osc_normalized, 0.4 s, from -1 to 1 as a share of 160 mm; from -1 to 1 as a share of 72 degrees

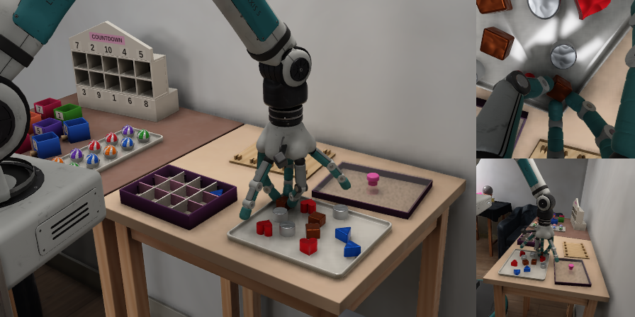R 524 -226 28, 0 0 -100, 58 81 0, 20, tips 0 -17 147, 104 -34 136, 12 17 147, -10 14 147, -107 -34 134. Camera -480 -670 613, 80 43 -42, 46 -89 -4

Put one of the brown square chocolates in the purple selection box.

[-0.007, 0.014, 0.132, 0.000, 0.000, 0.000, 0.93, 0.000, -0.006, -0.002, -0.005, -0.001, 0.009, 0.006, 0.000, 0.000, -0.007, 0.000, 0.000, 0.020, 0.007, 0.021]
